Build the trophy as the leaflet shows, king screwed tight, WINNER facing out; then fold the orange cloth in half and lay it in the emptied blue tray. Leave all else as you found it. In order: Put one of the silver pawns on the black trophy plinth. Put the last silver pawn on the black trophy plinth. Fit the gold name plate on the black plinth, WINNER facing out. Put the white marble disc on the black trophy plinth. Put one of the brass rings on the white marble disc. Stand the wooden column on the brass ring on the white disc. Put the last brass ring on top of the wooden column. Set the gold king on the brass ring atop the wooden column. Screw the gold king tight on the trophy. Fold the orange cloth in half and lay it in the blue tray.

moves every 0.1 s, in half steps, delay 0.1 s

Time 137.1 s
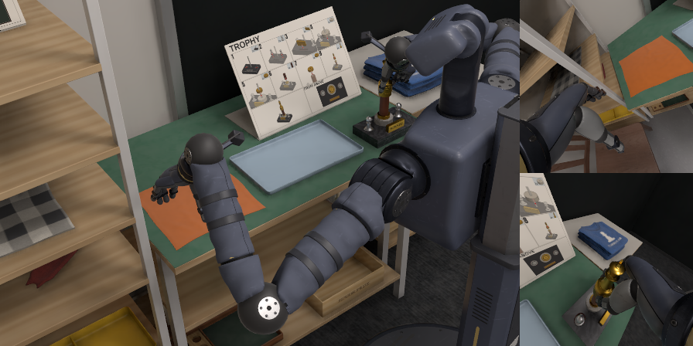C536 R581744686475594522560498580032t516523624i525569626m506570625r489543556l478542551e656704673 L449726535500600500570500429096t515512623i521394624m504394625r487393622l472396602e489733464

hold
Rt503529490i497482494m500486495
Rt501513497i498492498m500494498
Rt500499500i500501500m500501500
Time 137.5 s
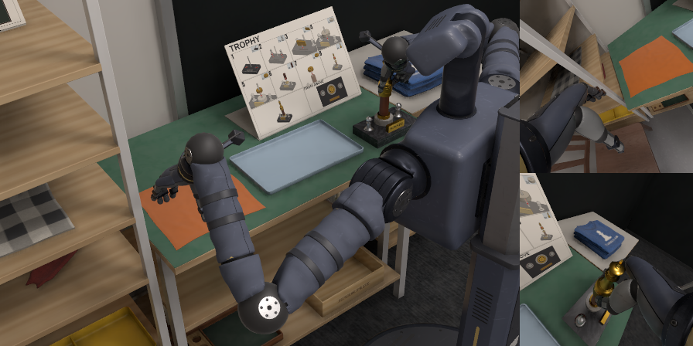C536 R581744686475594522562498578032t516523624i525570626m506570625r489543556l478542551e654704673 L450725535500600500570500429096t515512623i521394624m504394625r487393622l472396602e489733464

Rt500498500i500502500m500502500
Rt500497500i500503500m500503500
R498506499t500496500i500503500m500503500
Rt499491500i499510499m500510500r500498503l501498502
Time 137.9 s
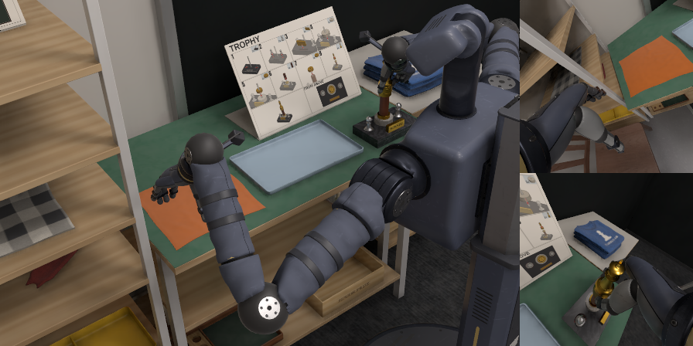C536 R581744686475594522562498579038t517520624i525573626m506573625r489543556l478542551e654704673 L450725535500600500570500429096t515512623i521394624m504394625r487393622l472396602e489733464

Rm500510500r501497504l500499503
Rt499495500i499506500m500505500r500498507l501498506
Rr500499505l500499504
R500506500500498500500
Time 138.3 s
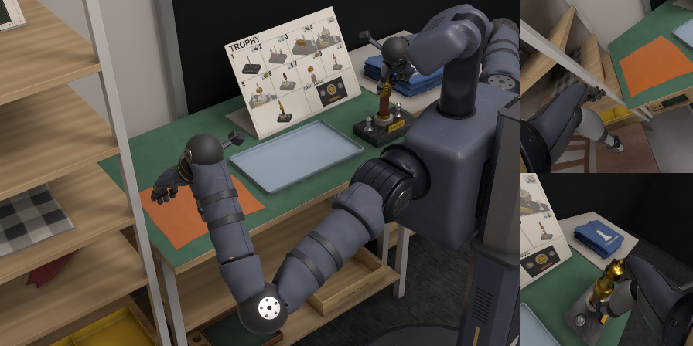C536 R581744686475594522562498579055t516512624i524582625m506582625r490540560l478540554e654704673 L450725535500600500570500429096t515512623i521394624m504394625r487393622l472396602e489733464

R500506503500468500500r500500502l500500502
R502506504500428500500r500500502
R504506505500406500500r500500502
R502504504500400500500r500500502l501500501
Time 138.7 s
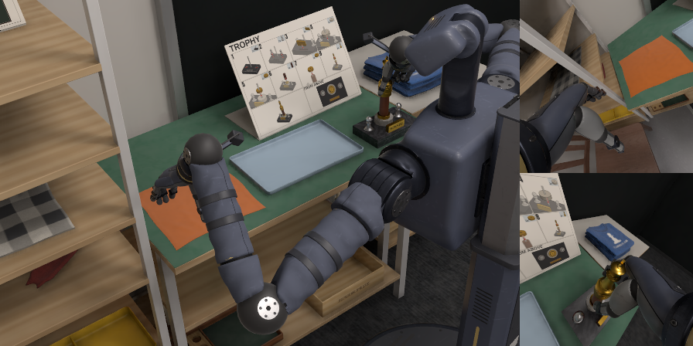C536 R581744687471595515540498591055t515512624i524582626m506581625r490540564l478540558e664705670 L449726535500600500570500429096t515512623i521394624m504394625r487393622l472396602e489733464

R499504504500402500500
R498504506499406502500l501500501
R498504506499410502500l500499501
R498504506500416503500
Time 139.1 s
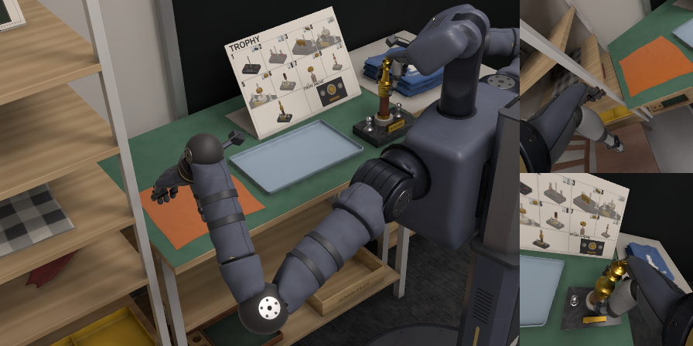C536 R581744686470595491470500595055t515512624i524582626m506581625r490540566l479540559e683707657 L450725535500600500570500429096t515512623i521394624m504394625r487393622l472396602e490733464

R496504505500418503500
R494504505500420503500
R494504505499420502500
R495506504499416502500
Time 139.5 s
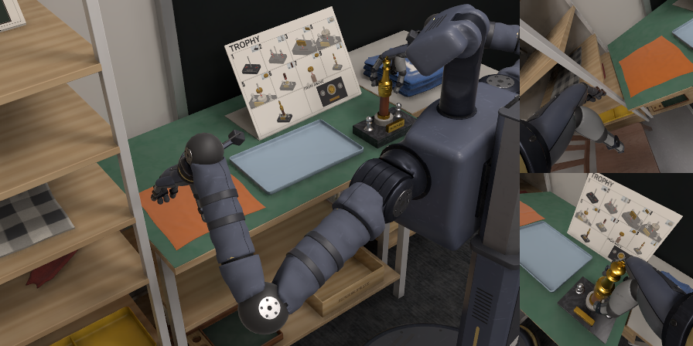C536 R581744687480595475421499561055t515512624i524582626m506581625r490540566l478539560e685707656 L450725535500600500570500429096t515512623i521394624m504394625r487393622l472396602e489733464

R493506502499408502500e436494547 Le500500500
R492506501500402500500
R490504500500400500500
R491508495500400500500
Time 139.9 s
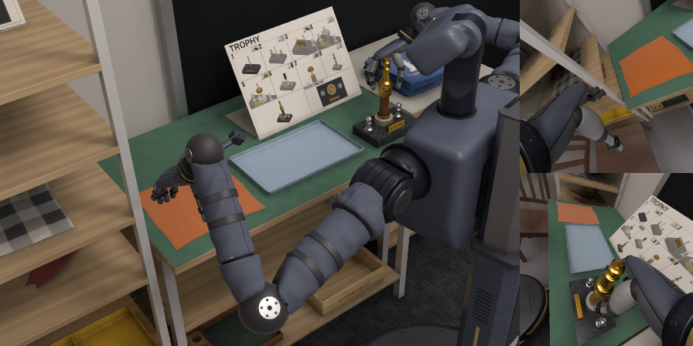C536 R581744687500594467400499499055t515512624i524582626m506581625r490540566l478539560e672706666 L450725535500600500570500429096t515512623i521394624m504394625r487393622l472396602e489733464

R492506494500400500500e389496543
R495506496500424500500e415496528
R497506498500464500500
hold
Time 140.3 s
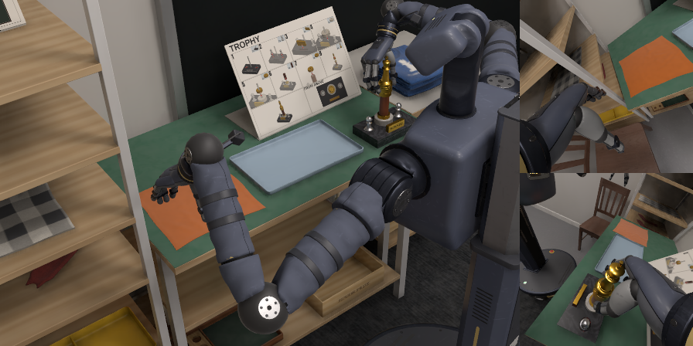C536 R580744687520594473423498436055t515512624i524582626m506581625r490540566l478539560e651706674 L450725535500600500570500429096t515512623i521394624m504394625r487393622l472396602e490733464

hold
R500506500t500501500i500499500
Rt500505500i500495500m500495500
hold
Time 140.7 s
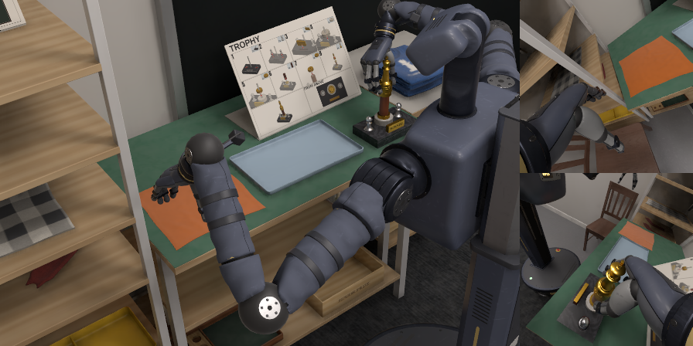C536 R580744687521594474425498433055t515512624i524582626m506581625r490540566l478539560e650706675 L450725535500600500570500429096t515512623i521394624m504394625r487393622l472396602e490733464

Rt500505500i500494500
Rt500504500i500494500m500496500
Rt500504500i500494500m500496500
Rt500504500i500494500m500496500
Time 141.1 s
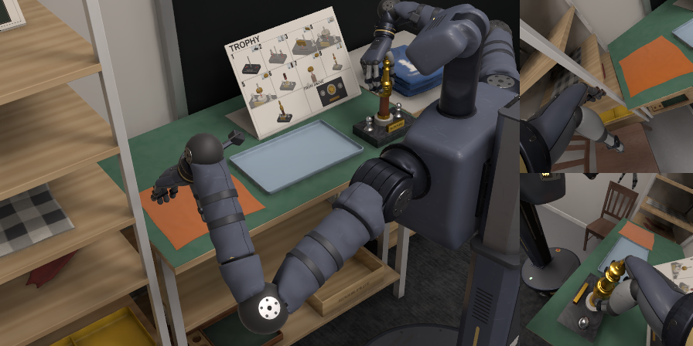C536 R580744687521594474425498433043t515517624i524575626m506576625r490540566l478539560e650706675 L450725535500600500570500429096t515512623i521394624m504394625r487393622l472396602e490733464

Rt500504500i500494500m500496500
Rt500499500i500498500m500496501
Rm500496500
Rt500509498i499493498m500498499
Rt501523495i498487497m500492497r500500497l501501498
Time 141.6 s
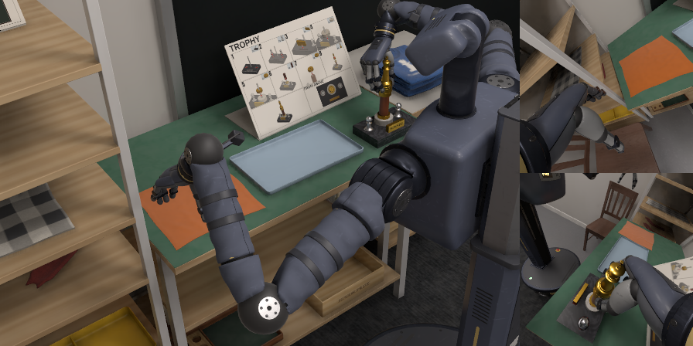C536 R580744687521594474425498433037t515518625i524571626m506570626r490540566l478539560e650706675 L450725535500600500570500429096t515512623i521394624m504394625r487393622l472396602e490733464

Rt503534489i497481494m500486494
Rt503535488i497480494m500484494r500500497l501501497
Rt504535488i497479493r500500497l501500497
Rm499484494r500500497
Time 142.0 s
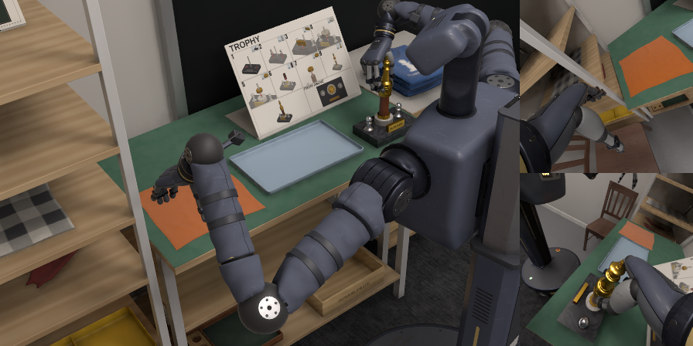C536 R580744687521594474425498433033t515522624i524570626m506570625r490540563l479540557e650706675 L450725535500600500570500429096t515512623i521394624m504394625r487393622l472396602e490733464

R500506500500526500500t503530491i498481495m499486495r500500497l500500498
R502506501500566500500t503524494i498484496m500489497r500500497l500500498
R504506501500592500500t502525493l500500498
R507506501500598500500t503527492m500489496r500501497l500501498
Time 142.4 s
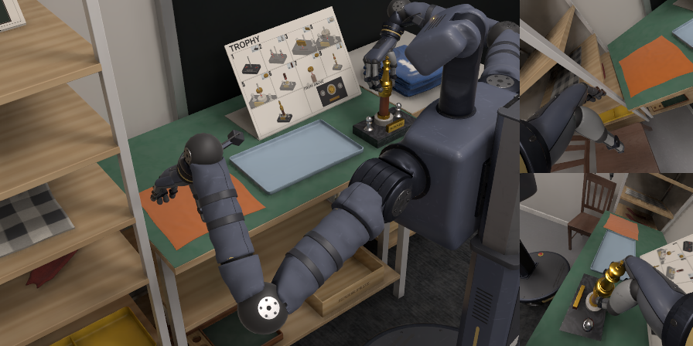C536 R580744687513594469408499460033t515521624i524569626m506569625r490540559l479540554e657707673 L450725535500600500570500429096t515512623i521394624m504394625r487393622l472396602e489733465

R506506499500600500500t504530491i498482495m499487495l500501498
R506506499500600500500t505533489i497480494m499485494
R505506496502596501500t505535488i497479493m500484494r500501499l500501499
R505506496502588501500l500501499
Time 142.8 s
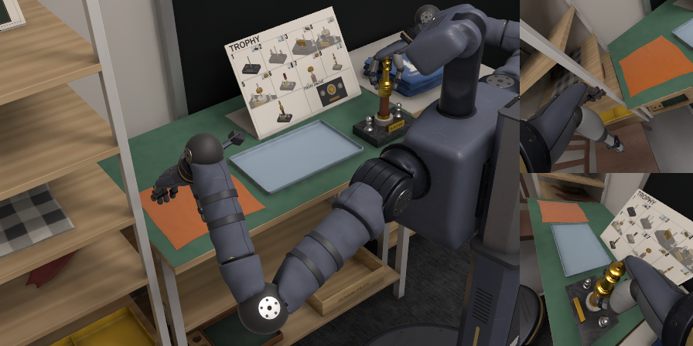C536 R581744687489594469405499532033t514522624i524569626m506569625r490541557l478541552e678707662 L450725535500600500570500429096t515512623i521394624m504394625r487393622l472396602e490733464

R504506495500582500500r500501499
R503508492500580500500
R503508492501578498500
R502508491501582498500r499502499
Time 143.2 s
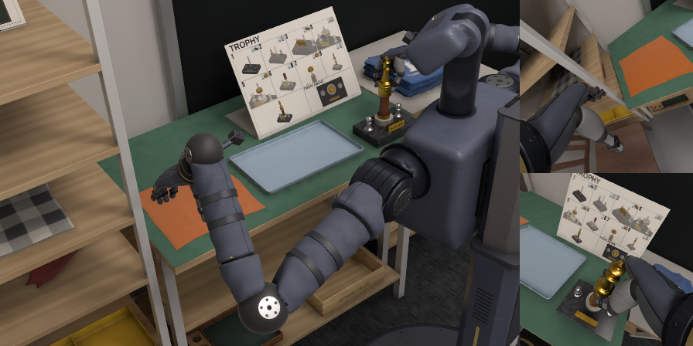C536 R581744687472594481441499580033t514522624i525569626m507570625r490542556l478542551e686707655 L450725535500600500570500429096t515512623i521394624m504394625r487393622l472396602e490733464

R502508491500588500500
R499508492500592500500e440496548 Le499500502
R497508490501596498500e410490564
R497506490500598497500e383486569
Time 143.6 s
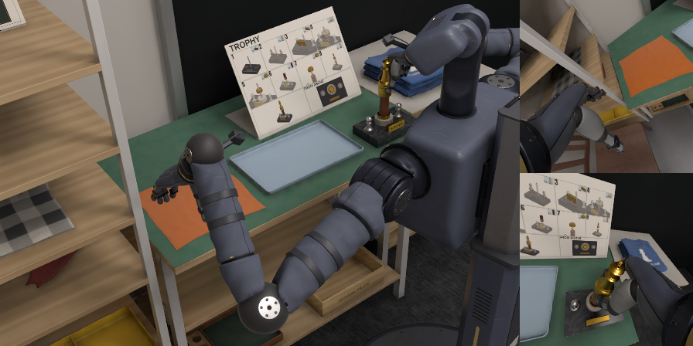C536 R581744687466594502502499600033t514522624i525569626m507570625r490543556l478542551e680707660 L450725535500600500570500429096t515512623i521394624m504394625r487393622l472396602e489733465

R495508491500600497500e366488566 L497508498
R496506492502582497500e385494548
R496506495502544497500t506534488m499484494e439498524
hold
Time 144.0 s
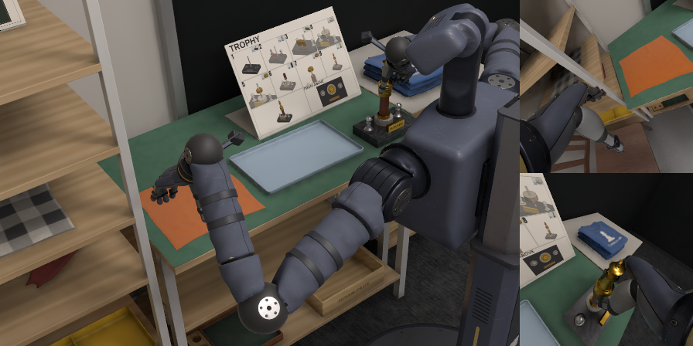C536 R581744687474594522560498580033t514522624i525569626m507570625r490543556l478542551e657705673 L449726535500600500570500429096t515512623i521394624m504394625r487393622l472396602e490733465

hold
R497506498
Rt503520495i498488497m500491497
R497506498t500502500i500499500m500499500
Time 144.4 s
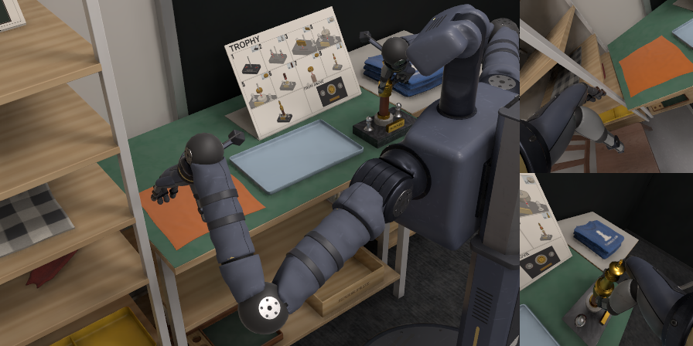C536 R581744686475594523562498578033t516522624i525570626m506569625r490543556l478542551e654705673 L450725535500600500570500429096t515512623i521394624m504394625r487393622l472396602e489733465

Rt500499500i500501500m500501500
Rt500497500i500502500m500502500
Rt500496500i500503500m500503500
Rt500493500i500507499m500506500r500499502l500499501
Rt500492500i499511499m500511500r500498504l500498504
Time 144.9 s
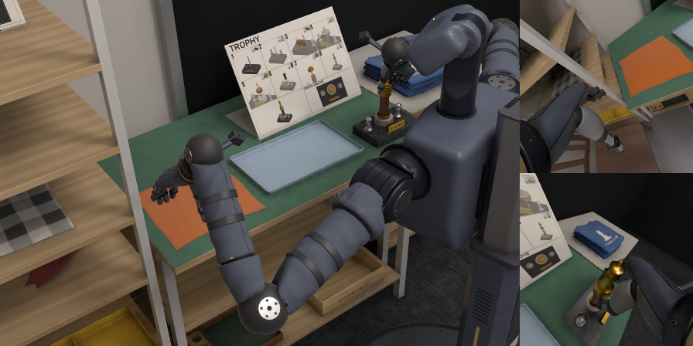C536 R581744686475594523562497578039t516519624i525573626m506573625r490543556l478542551e654705674 L450725535500600500570500429096t515512623i521394624m504394625r487393622l472396602e489733465

Rt500495500i499508499m500508500r501496505l501497504
Ri499503500m500504500r500498506l501499505
Rr500500504
R500506500500482500500m500499500r500501503l501500503
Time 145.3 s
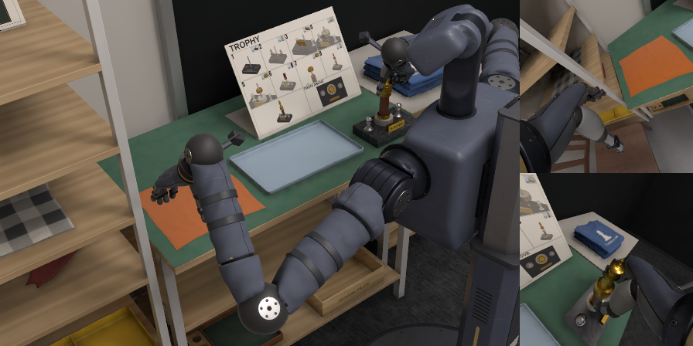C536 R581744686475594523562497578055t515512624i524583625m506582625r490540561l478539555e654705674 L450725535500600500570500429096t515512623i521394624m504394625r487393622l472396602e489733465

R500506503497442500500i500499500r500500502l500500502
R504506505497412500500r500500502l500500502
R506504505500402500500r500500502
R502504504502400501500
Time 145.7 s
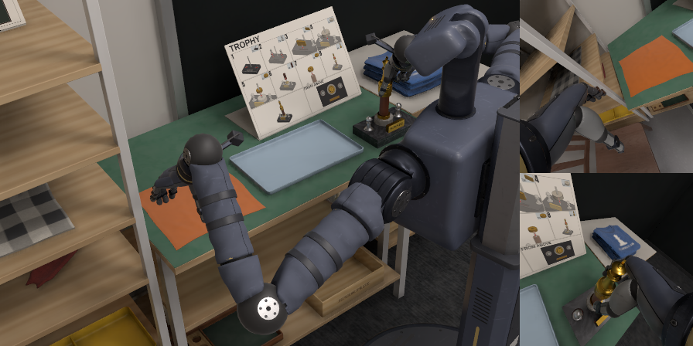C536 R581744687469595511530499595055t515512624i524581625m506581625r490540564l478539558e668706668 L450726535500600500570500429096t515512623i521394624m504394625r487393622l472396602e489733465

R496506505500404500500
R496506505499408502500
R498504506499414502500
R498504506500418503500
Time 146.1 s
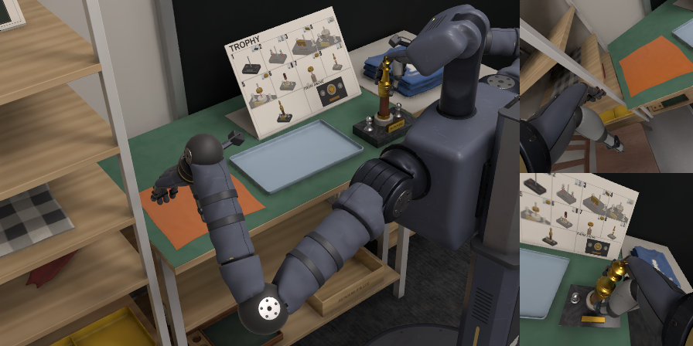C536 R581745686471595488460500592054t515512624i524581625m506581625r490541566l478539559e685707656 L450726535500600500570500429096t515512623i521394624m504394625r487393622l472396602e489733465

R495504506500420503500
R494504505499422502500
R493506502499418502500
R493506502499410502500e444496543
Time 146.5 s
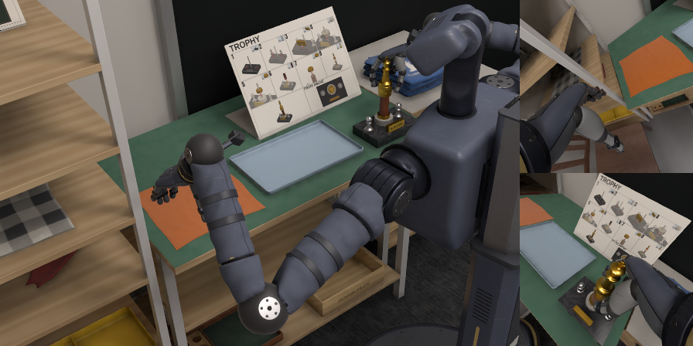C536 R581744687482594473416500554054t515512624i524581625m506581625r490541566l478539559e684707657 L450725535500600500570500429096t515512623i521394624m504394625r487393622l472396602e489733465

R492506501499404502500
R491506498500400500500e410492554 Le499500502
R491508498500400500500e401492550
R491504498500400500500
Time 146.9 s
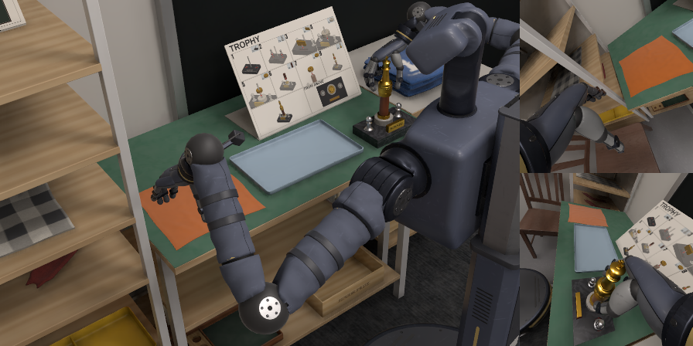C536 R581745687504594466401499487054t515512624i524581625m506581625r490541566l478539559e669707667 L450726535500600500570500429096t515512623i521394624m504394625r487393622l472396602e490733465

R494506495500412500500
R497506498500448500500
hold
hold
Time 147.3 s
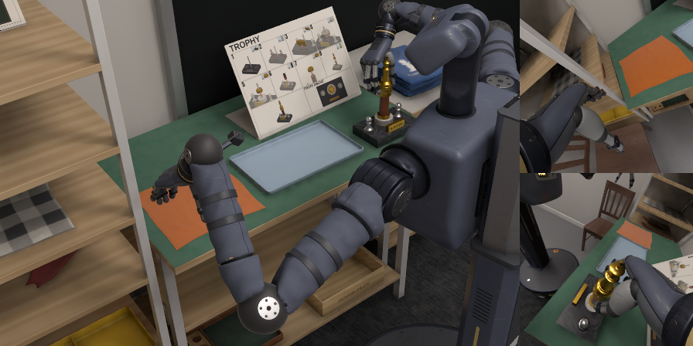C536 R580744687521594473425498434054t515512624i524581625m506581625r490541566l478539559e650706675 L449726535500600500570500429096t515512623i521394624m504394625r487393622l472396602e489733465

hold
hold
Rt500502500i500498500m500498500
R498504499t500505500i500495500m500495500
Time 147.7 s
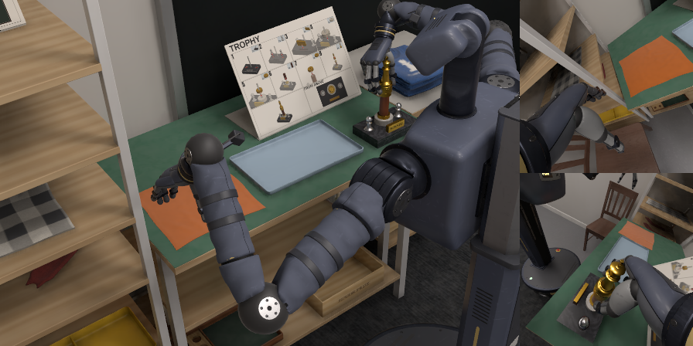C536 R580744687521594474425498434054t515512624i524581625m506581625r490541566l478539559e650706675 L450725535500600500570500429096t515512623i521394624m504394625r487393622l472396602e489733465

Rm500495500
Rt500505500i500495500m500495500
Rt500504500i500495500m500495500
Rt499504500i500495500m500495500
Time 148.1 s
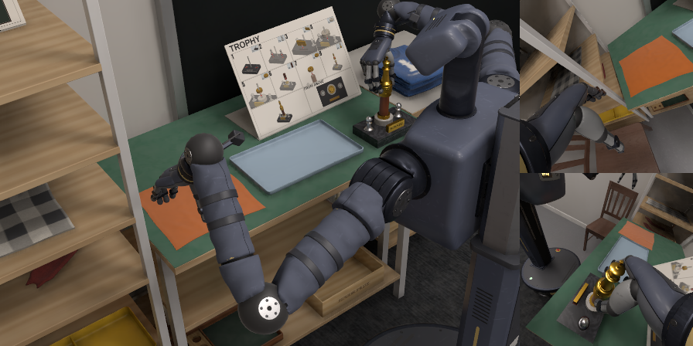C536 R580744687521594474425498434045t516517624i524576625m506576625r490541566l478539559e650706675 L450725535500600500570500429096t515512623i521394624m504394625r487393622l472396602e489733465

Rt499504500i500495500m500495500
Rt500499500i500495500m500495500
Ri500495500m500499500
Rt500509499i499496499m500496499
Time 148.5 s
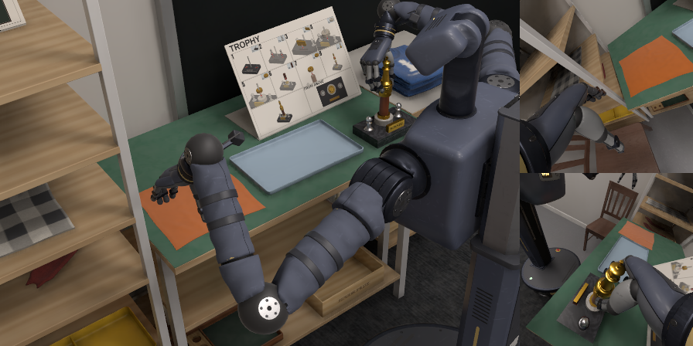C536 R580744687521594474425498434037t515519625i524571626m506571626r490541566l478539559e650706675 L450725535500600500570500429096t515512623i521394624m504394625r487393622l472396602e489733465

Rt501523495i498490497m500490496r500500498l501500498
Rt503535489i498484495m500484494r500500497
Rt503535488i498483495m499483493l501500497
Rt503535488i498481494m499482493r500500497
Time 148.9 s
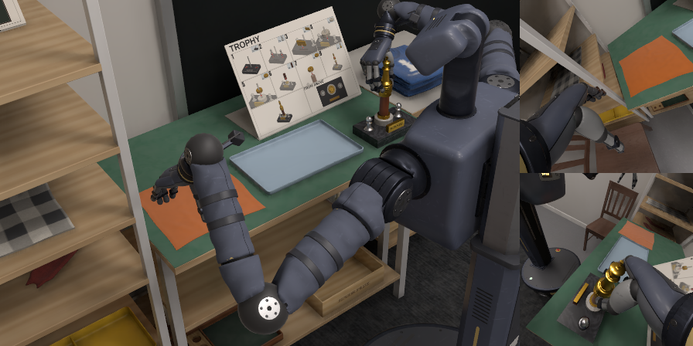C536 R580744687521594474425498434033t515521624i524569625m506570625r490541564l479539558e650706675 L450725535500600500570500429096t515512623i521394624m504394625r487393622l472396602e489733465

Rr500500497l501500498
Rl500500498
R500506500500530500500r500500497l500500498
R502506501500570500500
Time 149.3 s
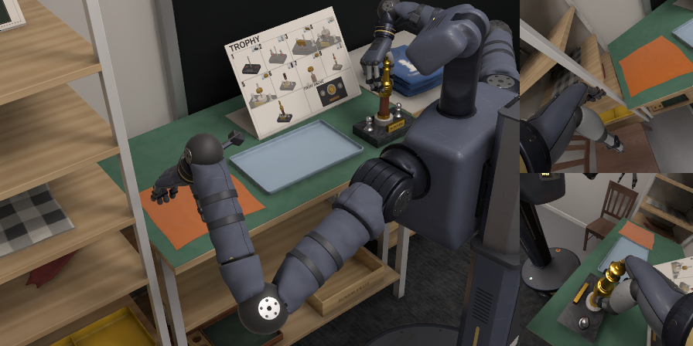C536 R580744687521594474425498434033t516522624i524569625m506570625r490540561l479539555e650706675 L450725535500600500570500429096t515512623i521394624m504394625r487393622l472396602e489733465

R506506502500592500500r500501497l500501498
R506506502500598500500
R506506499500600500500
R506506499502600501500r500501498l500501498
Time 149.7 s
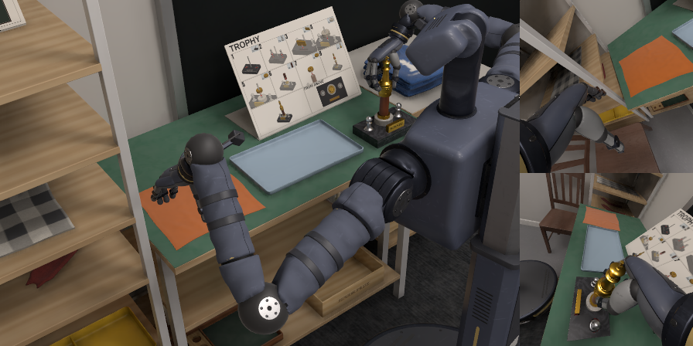C536 R580744687504594466401499488032t515522624i524568625m506569625r490541558l479540553e669707667 L450725535500600500570500429096t515512623i521394624m504394625r487393622l472396602e489733465

R507506498502594501500
R505506496502586501500
R505506496500582500500r499501499l500501500
R505508494500580500500
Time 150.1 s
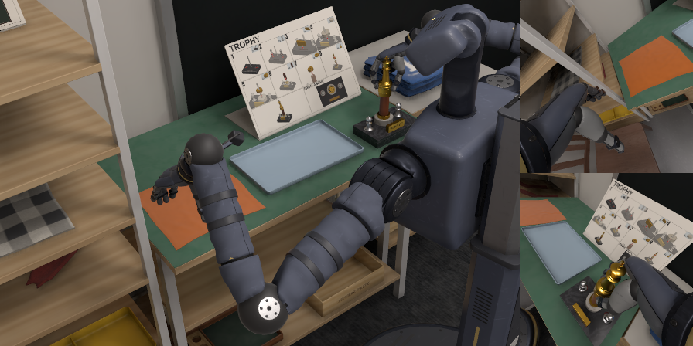C536 R580744687481594473416499554032t515522624i524568625m506570625r490542556l478541551e684707657 L450726535500600500570500429096t515512623i521394624m504394625r487393622l472396602e489733465

R505508494500580500500
R503508492500582497500
R503508492501588498500
R502508491501594498500e438494551 Le499500502
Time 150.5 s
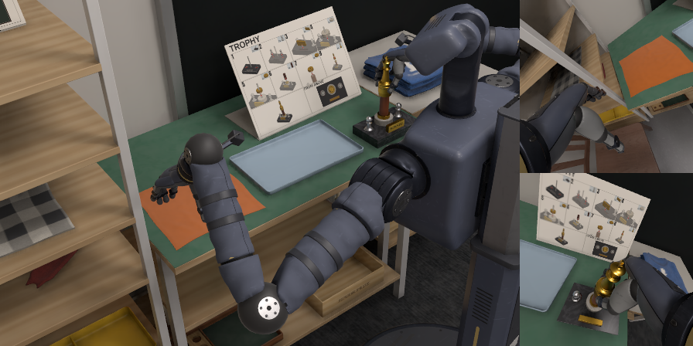C536 R581744687469594488461499592032t515522624i524569625m506570625r490543556l478542551e685707656 L450726535500600500570500429096t515512623i521394624m504394625r487393622l472396602e489733465

R499508492501598498500e409488566
R499508492500600497500e383484569
R497508490500600497500
R496506492501578496500
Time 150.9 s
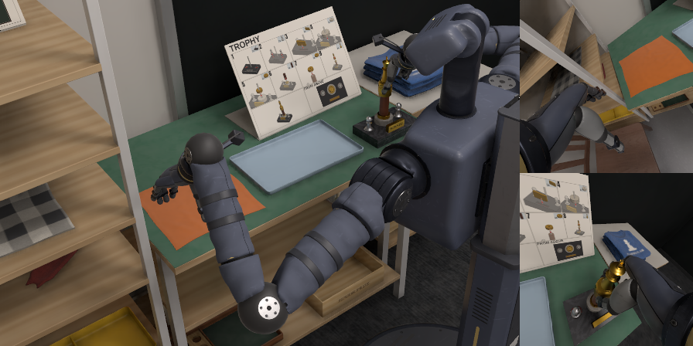C536 R581744687468594512531499595032t515522624i524569625m506570625r490543556l478542551e668705668 L450725535500600500570500429096t515512623i521394624m504394625r487393622l472396602e489733465

R498506493501538496500
hold
hold
R499506494500500497500
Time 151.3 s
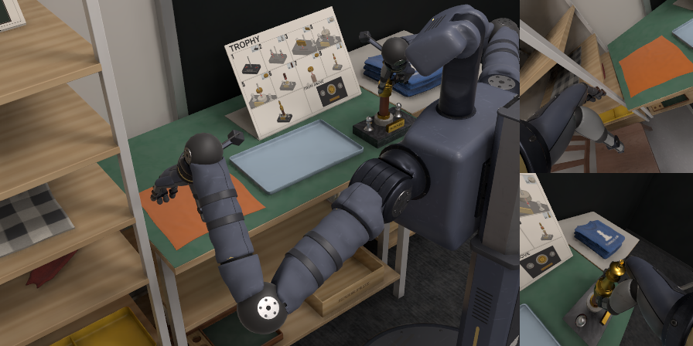C536 R581744687475594522562498579032t515522624i524569625m506570625r490543556l478542551e655704673 L450725535500600500570500429096t515512623i521394624m504394625r487393622l472396602e489733465

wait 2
Rt501518496i498490498m500490497
Rt499500500i500499500m500499500
Rt500498500i500501500m500501500
R500506497t500497500i500502500m500502500
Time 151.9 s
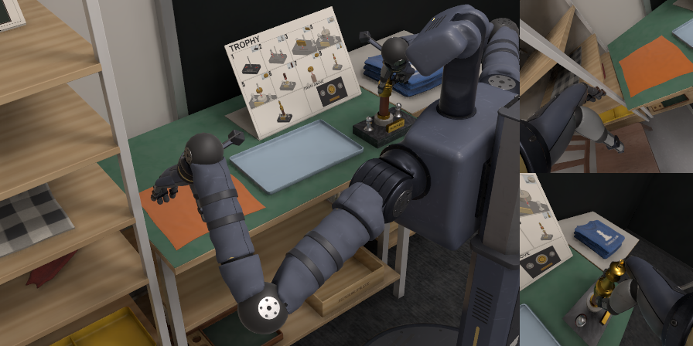C536 R581744687475594523562498578034t515522624i524570626m506571626r490543556l478542551e654704673 L450725535500600500570500429096t515512623i521394624m504394625r487393622l472396602e489733465

Rt500496500i500503500m500503500
Rt500493500i500507500m500507500r500499502l500499501
Rt500492500i499510499m500510499r500498506l501498505
Ri499507500m500506500l500499503
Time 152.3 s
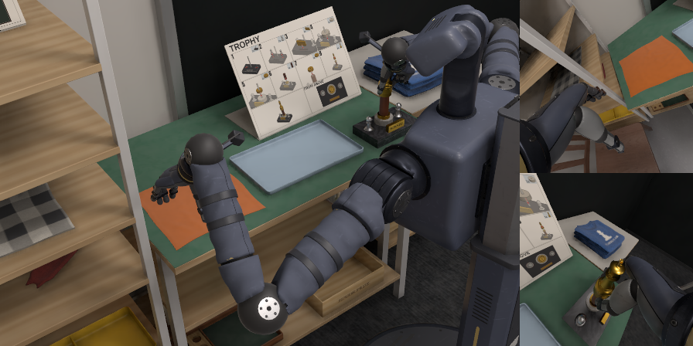C536 R581744686475594522562498579043t515517624i525575626m506576626r490542556l478542551e654704673 L450726535500600500570500429096t515512623i521394624m504394625r487393622l472396602e489733465

Rt500497500i499503500m500502500r501498504l501498505
Rr500500505l501499504
R500508500500478500500
R500508503499440502500t500501500
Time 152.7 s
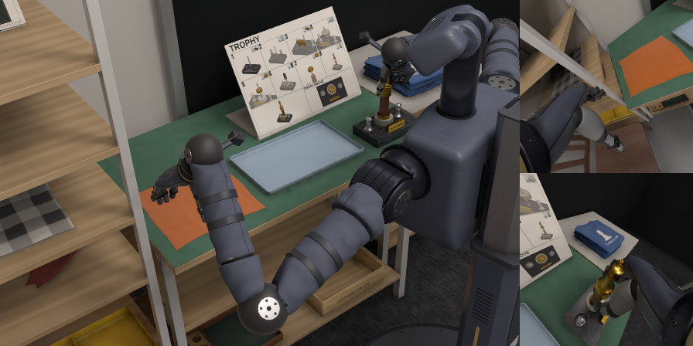C536 R581744686475594522562498579055t515512624i524581626m506581626r490540563l479539557e654704674 L450725535500600500570500429096t515512623i521394624m504394625r487393622l472396602e489733465

R504506505499412502500l500500501
R504504505500400500500r500500501
R501504506500400500500
R498504506500404500500
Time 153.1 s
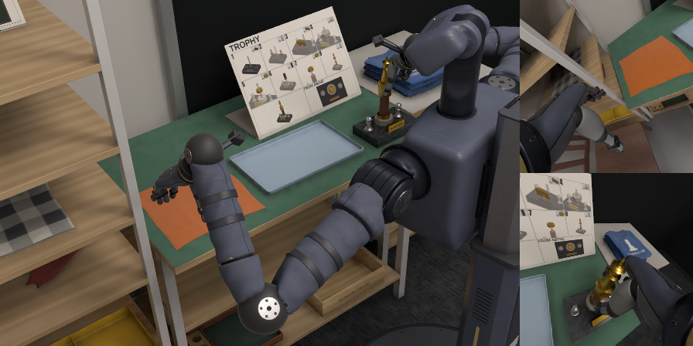C536 R581745686468595504510499599054t515512624i524581626m506581626r490540565l479539559e674706664 L450725535500600500570500429096t515512623i521394624m504394625r487393622l472396602e489733465

R496504505500410503500
R498504506500414503500
R498504506500418503500
R496504505500420503500
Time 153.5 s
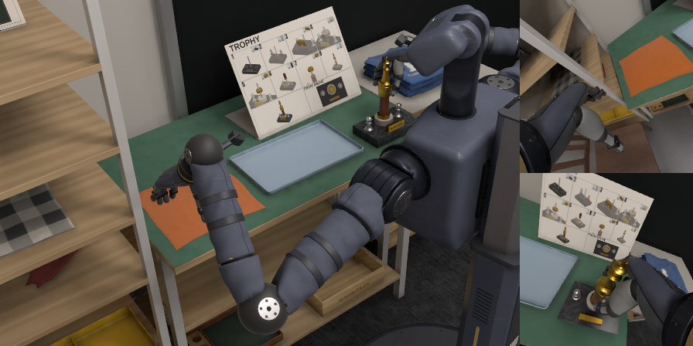C536 R581745686473595483446500584054t515512624i524581626m506581626r490540566l479539559e686707655 L450725535500600500570500429096t515512623i521394624m504394625r487393622l472396602e489733465

R494504505499420502500
R494504505500418500500
R493506502500410500500e440494545
R493506499499402502500
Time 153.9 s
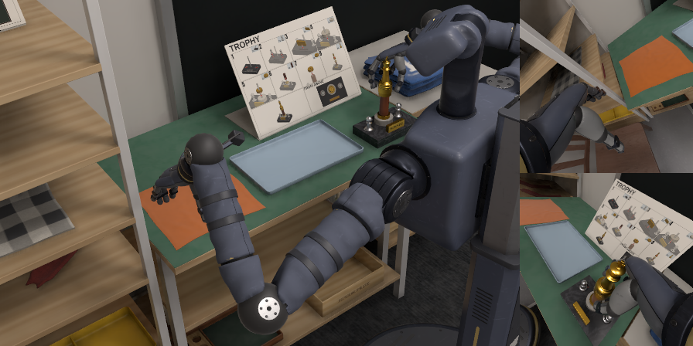C536 R581745687487594470408499539054t515512624i524581626m506581626r490540566l479539559e681707659 L450725535500600500570500429096t515512623i521394624m504394625r487393622l472396602e489733465

R491506498499400502500e408492553 Le500500500
R491506498500400500500e398492550
R491502498500400500500e389494546
R494506495500416500500e403494534
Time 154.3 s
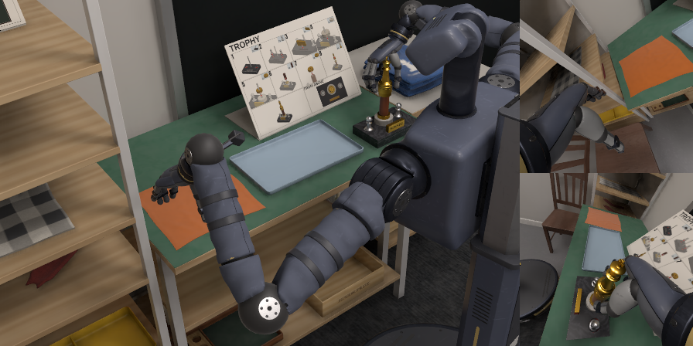C536 R580745687510594468406499467054t515512624i524581626m506581626r490540566l479539559e663706670 L450726535500600500570500429096t515512623i521394624m504394625r487393622l472396602e489733465

R495506496500454500500e448496515
R498504499501486498500
R503506500501498498500
hold
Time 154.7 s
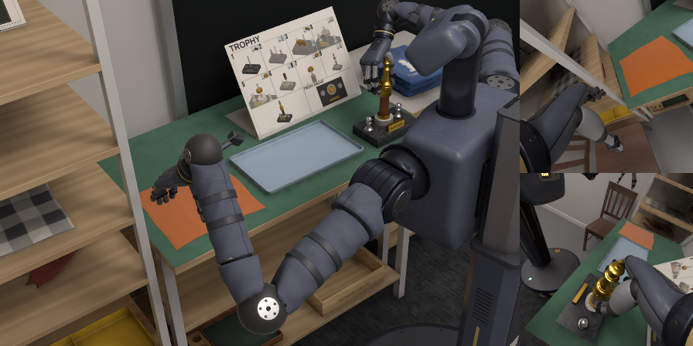C536 R580744687521594474425498434054t515512624i524581626m506581626r490540566l479539559e650705675 L450726535500600500570500429096t515512623i521394624m504394625r487393622l472396602e489733465

Rt500505500i500495500m500495500
hold
R498506499t500505500i500495500m500495500
Rt500504500i500494500m500495500
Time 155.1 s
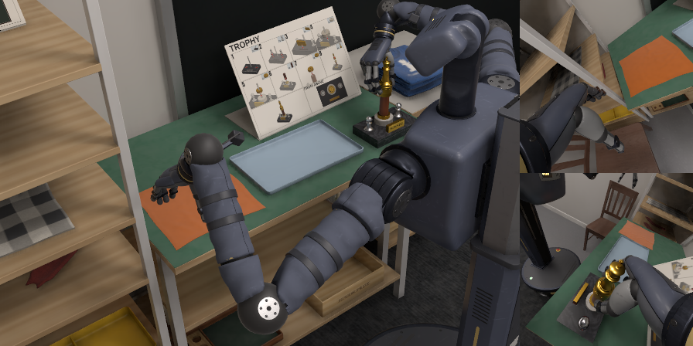C536 R580744687522594474425499434047t515515624i524578626m506578626r490540566l479539559e650705675 L450726535500600500570500429096t515512623i521394624m504394625r487393622l472396602e489733465

Rt500504500i500494500m500495500
Rt500504500i500494500m500495500
Rt500504500i500494500m500495500
Rt500499500i500499500m500494500
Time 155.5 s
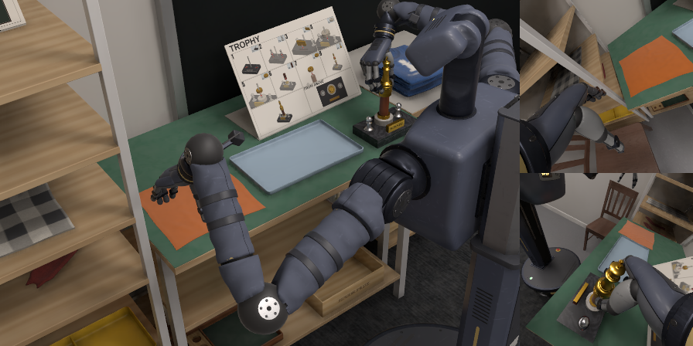C536 R580744687522594474425499434038t515519624i524572626m506572626r490540566l479539559e650705675 L450725535500600500570500429096t515512623i521394624m504394625r487393622l472396602e489733465

Rt500510498i499494498m500495498r500500499
Rt502524494i499488497m500490496r500500497l500500498
Rt503536488i498482494m500485493l501500497
Rt503535488r500500497
Rt503535487i497481494m499483493r500500497l501501497
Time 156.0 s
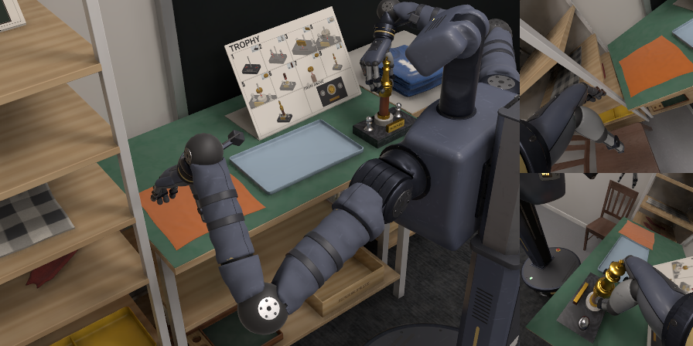C536 R580745687522594474425499434033t515521624i524569625m506570625r490540564l478539558e650705675 L450725535500600500570500429096t515512623i521394624m504394625r487393622l472396602e489733465

Rt503535488
Rr500500497l500500498
R500506500500516500500r500501497l500500498
R502506501500554500500
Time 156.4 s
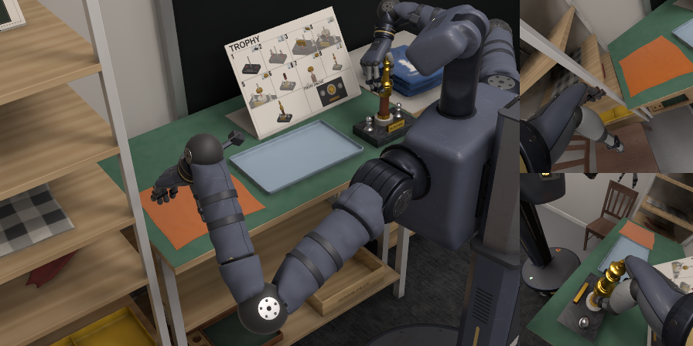C536 R580745687522594474425499434033t515522624i524569625m505569625r490540561l479540555e650705675 L450725535500600500570500429096t515512623i521394624m504394625r487393622l472396602e489733465

R503506502500586500500r500501497l500501498
R506506502502598501500
R506506502502600501500
R506506499500600500500r500501499l500501499
